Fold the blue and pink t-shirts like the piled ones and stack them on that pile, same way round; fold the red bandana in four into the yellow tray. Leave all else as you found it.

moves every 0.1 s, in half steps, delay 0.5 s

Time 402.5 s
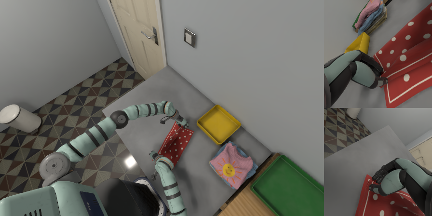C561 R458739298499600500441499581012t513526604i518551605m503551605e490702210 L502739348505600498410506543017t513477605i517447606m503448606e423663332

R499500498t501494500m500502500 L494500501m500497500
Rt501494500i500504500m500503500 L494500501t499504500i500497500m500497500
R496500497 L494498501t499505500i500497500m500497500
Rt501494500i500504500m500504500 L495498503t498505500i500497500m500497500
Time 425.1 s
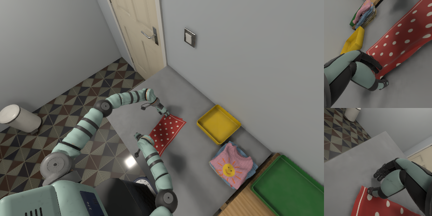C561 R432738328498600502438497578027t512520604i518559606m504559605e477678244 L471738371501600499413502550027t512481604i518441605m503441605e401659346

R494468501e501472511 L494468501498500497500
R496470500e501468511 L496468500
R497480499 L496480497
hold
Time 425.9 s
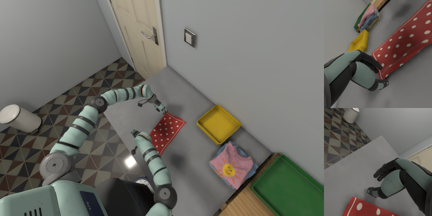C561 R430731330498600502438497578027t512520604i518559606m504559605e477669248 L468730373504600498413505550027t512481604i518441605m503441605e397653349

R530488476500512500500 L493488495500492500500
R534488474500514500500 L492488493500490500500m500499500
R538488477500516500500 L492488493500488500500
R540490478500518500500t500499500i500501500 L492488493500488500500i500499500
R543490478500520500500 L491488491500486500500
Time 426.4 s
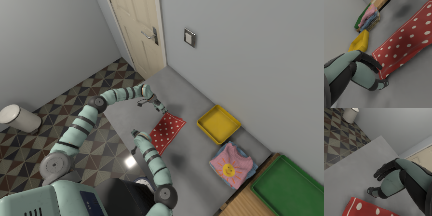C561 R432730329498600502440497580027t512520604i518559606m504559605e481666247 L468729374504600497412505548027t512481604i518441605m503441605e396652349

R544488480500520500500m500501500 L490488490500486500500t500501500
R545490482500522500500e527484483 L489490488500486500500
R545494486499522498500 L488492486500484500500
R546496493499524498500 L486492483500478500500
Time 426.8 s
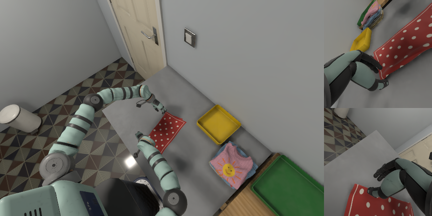C561 R438728325498600503448497585027t512520604i518559606m504559605e487663244 L467728373504600498409505542028t512481604i518441605m503440605e392649350

R549496498500524500500 L487494480500472500500
R554496502500524500500 L486496476500468500500
R557496507499526498500 L486498471500466500500
R558498514499526498500 L489498467500466500500
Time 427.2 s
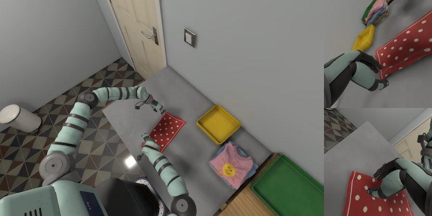C561 R449727321498600503464496593029t512519604i518560606m504560605e496659238 L464726371505600498405505531029t512481604i518440605m503440605e386644352

R558500518500526500500t500499500i500501500 L488496466501466502500
R554500518500526500500 L490498465501466502500
R546498518499526498500 L491498466500468500500m500499500
R536498519499524498500 L491498468500468500500
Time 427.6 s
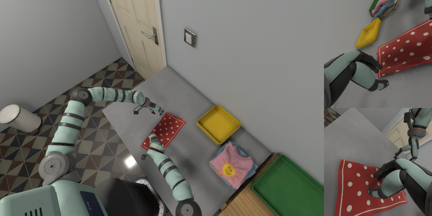C561 R461727321499600503482497598029t512519604i518560606m504560605e498659235 L461726367505600499401505509029t512481604i518440605m503440605e383636351

R526498518502524499500 L492498470501470502500e530482488
R518502515503528498500 L494500473500482500500e518498495
R514504513505530497500 L498502476501496497500e501506502
R510508510507530496500 L501506477503504496500e495522507
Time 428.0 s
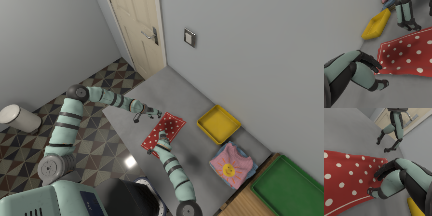C561 R473727325500600502502498600030t512518604i518561606m504560605e498660236 L459727360505600501402505483029t512481604i518440605m503440605e388626348

R508510510508528498500 L502510478503508496500e490526510
R505510509506526499500 L503512480501508497500e492526511
R501508506505524497500 L504510482501508497500
R500508504505520497500 L502510483503506496500
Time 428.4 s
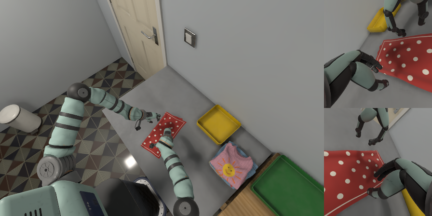C561 R479728330501600503522497597030t512518604i518561606m504560605e494661238 L457727355505600501406505466029t512481604i518440605m503439605e391624347

R500506504505516497500 L503508485500506496500
R498502501502510499500
hold
hold
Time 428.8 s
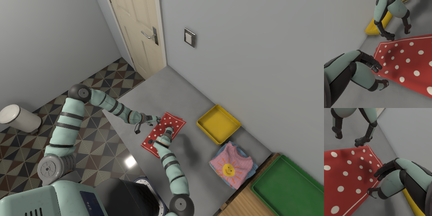C561 R481731332503600507542493590030t512518604i518561606m504560605e491665241 L458730351507600502405508471029t512481604i518440605m503439605e389629349

hold
R501498497500494500500 L501498497501494502500e503508501
R501498497498488501500 L501498497501488502500
R500500496497486502500 L503498496499484503500
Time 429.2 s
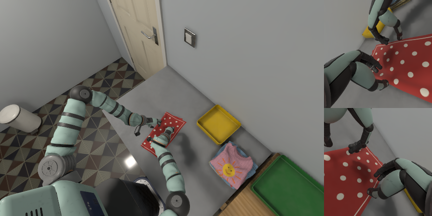C561 R481732334505600508551490585030t512518604i518561606m504560605e488667242 L459732349510600502404510474029t512481604i518440605m503439605e388632350

R500500496497482502500 L503500496499482503500e511504499
R501502497497480502500 L503504496498480505500e507512501
R501504497497478502500 L503506496498478505500
R499506498497476502500 L502508495498478505500e512514500
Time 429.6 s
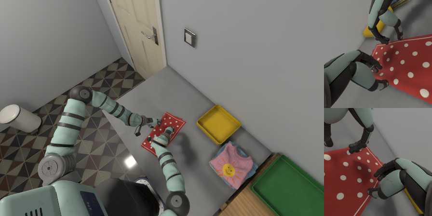C561 R481732334505600508548491587030t512518604i518561606m504560605e488666242 L459732349509600503405509471029t512481604i518440605m503439605e388632350

R501508497497478502500 L503508496498478505500e510522501
R501510497496486500500 L501510497499486503500e504522503
R500510496 L499510498e499520503
R498512497 L498512497
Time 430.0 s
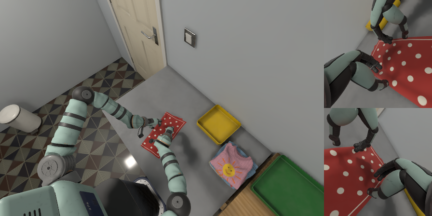C561 R481734334502600505534494594030t512518604i518561606m504560605e489666241 L459734348505600502410505456029t512481604i518440605m503439605e391633349

R498514497 L498512497
R498512497 L499512498
R500510496 L500510500500498500500
L501504497
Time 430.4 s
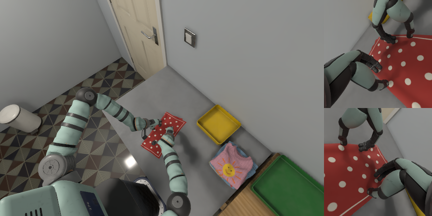C561 R481736334501600503523497597030t512518604i518561606m504560605e489667241 L460736348502600502415503447029t512481604i518440605m503439605e392637350

Lt501501500
hold
Rt501499501 L499500498
Rt501501501i500498500m500499500 Lt501499500i500501500m500501500
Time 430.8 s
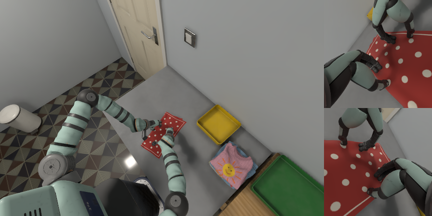C561 R481740334501600502523497597030t512518604i518561606m504560605e487669242 L460740348503600502416503446029t512481604i518440605m503439605e392641350

Rt501503500i500496500 Lt501496500i500503500
Rt501508498i500493498m500497499 Lt501491499i500506499m500502500
Rt501509498i500493498m500496499 Lt502488497i500508498m500504499
Ri500495499 Lt501488497i500508498m500505499
Rt501507499i500497500m500497500 Lt501493498
Rt501507498i500496499m500497499 Lt500495499i500504499m500503499
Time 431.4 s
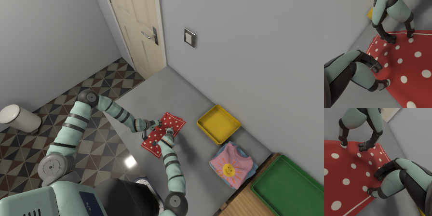C561 R481740333501600502523498597028t512519605i518559606m504560605e487669242 L459740348502600502416503446028t512480604i518441605m503440605e392641350

Rt501508498i500494499m500496500 Lt500496500i500504500m500503500
Ri500495499 Lt500498500i500503500
Rt500501500i500498500 Lt500500501i500502500
Rt499500501 Lt500502501
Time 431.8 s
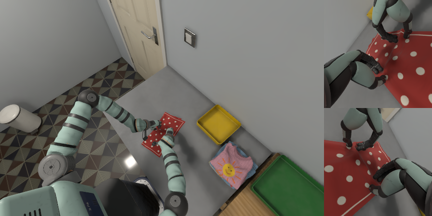C561 R481740334501600502523498597014t513528603i518553604m504556604e487669242 L460740348502600502416503446010t514469602i518449604m503445604e392641350

Rt499499501m500499500 Lt499503501i499500500
Rt499501501i500498500m500498500 Lt499501500i499501500m500501500
Rt500503500i500497500m500497500 Lt500499500i500502500
Rt500505499i499495499 Lt500496499i500504499m500502500
Rt500508497i499493498m500495499 Lt501490497i500507498m500504499
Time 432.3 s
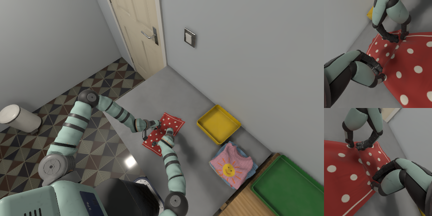C561 R481740334501600503523497597006t514533602i518549604m504553604e487670242 L459740348503600502416503446006t514468602i518450604m503447604e392641350

Rt500509496i499492497m500495498 Lt501486494i499510496m500506498
Rt500510496m500495498 Lt502486494i499511496m500506498
Rt501512495i500491497m500495498 Lt502487494i499511496m500505499
Rt501517492i500488495m500493497 Lt503487494i500512495m500504499
Rt502519491i500487494 Lt503486493i500513494m500504499
Rt502520490i499486494m501493497 Lt503486493i500514494m501504499
Rt502521490m501493497 Lt503486493i498514494m501504499
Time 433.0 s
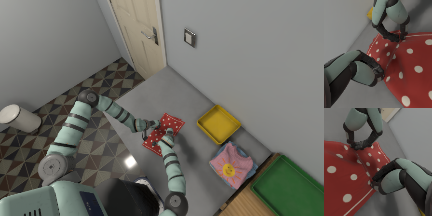C561 R481740334501600503523497597001t514534602i517547604m504549604e487669242 L459740348502600502416503446000t513461600i517454603m503452603e392641350

Lm501505498
Ri501485493 Lt499509506i497495504m500501502
Rm500493497 Li497496504
Lt499508505i497498502m499502501
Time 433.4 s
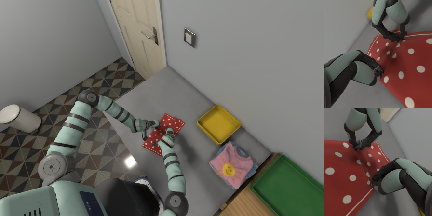C561 R481740334501600503523497597000t514534602i518546604m503548604e487669241 L459740348502600502416503446000t513458600i518455604m503455602e392641350

Rt503521489 Lt501504503i499503499m500504500
Ri502484493 Lt501503503
Lt502502502m500505500
Lt502499500i499503499m500503499
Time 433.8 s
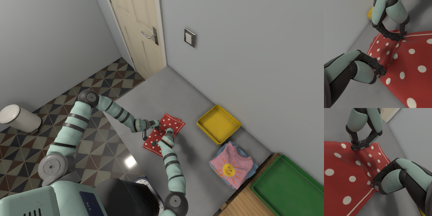C561 R481740334501600503523497597000t513535602i514547604m504547604e487669241 L459740348503600502416503446000t513456600i520459604m504456604e392641350

Rt500523489m500493497 Lt503487494i497512495m501508496
Ri493487494 Lt504477488i496518491m501511494
Lt504476487i496519490
Rm501492497 Lm500511494
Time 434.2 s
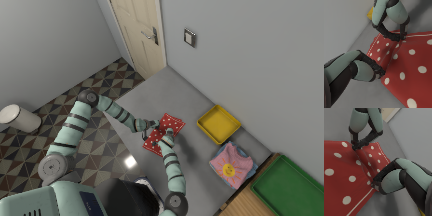C561 R481740334501600503523497597000t515534603i519546604m504547604e487669241 L460740348503600502416503446000t512457603i519459605m503457606e392641350

Rt502523488i495486493
Lt503476487
hold
Ri500484493
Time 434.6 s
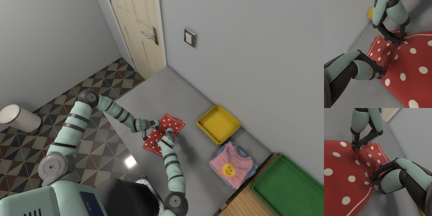C561 R481740334501600503523497597000t515534603i522544604m503546604e487669242 L459740348503600502416503446000t513456603i519461605m505459605e392641350

Rt505523489 Lm500510495
hold
hold
Rt504524488i499484492m500492496 L499498498t504477487i496519490
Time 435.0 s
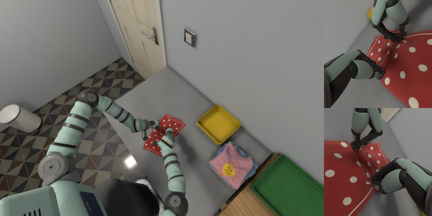C561 R481740334501600503523497597000t512535603i516545604m504546604e487669242 L460740348502600502416503446000t512455603i518460605m504460605e392641350

Lm500510494
hold
Rm501492496
hold
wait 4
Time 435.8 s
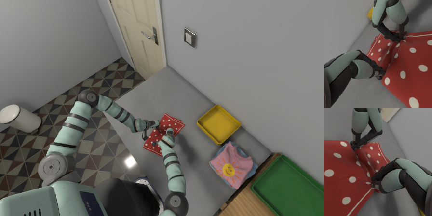C561 R481740334501600503523497597000t513535603i519544605m503545604e487669242 L459740348502600502416503446000t512455603i519460605m504461605e392641350

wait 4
Li496518490
hold
hold
L498486497503500496500
L497476495503500494500t503484492i497514493m501507496
L496474493503498494500t502501499i499502498m500498499
L496480493504498495500t500507502i499499500m499499500
L497486495504498495500t500509501i499495500m499494500
Lt500511502i500496501m499496500
L500496496t500514501i501491501m500493500
L499496494t499513502i501495502m499496501
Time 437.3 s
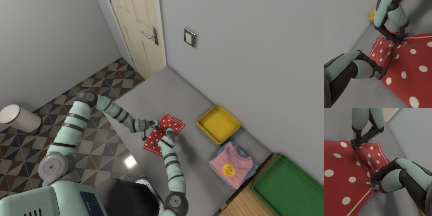C561 R481740334501600503523497597000t513535603i519544605m504545604e487669242 L459737348505600503416506446000t513455603i519459605m505460605e389640351

L499496494t499518503i501489503m499491502
L499496494t499516503i501491503m499493502
L502496495t499519503i501488502m500489502
L500496496t500506501i500497500m500497501
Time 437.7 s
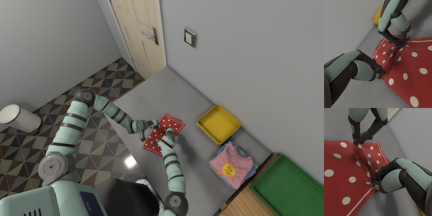C561 R481740334501600503523497597000t513535603i519544605m504545604e487669241 L459735347508600505417510445000t512455601i518458604m503458604e388640351

L500496496t501508500i499493499m501493500
Lt501508501i499493500m500492500
Lt501507501i499493500
Li499496500m500496500
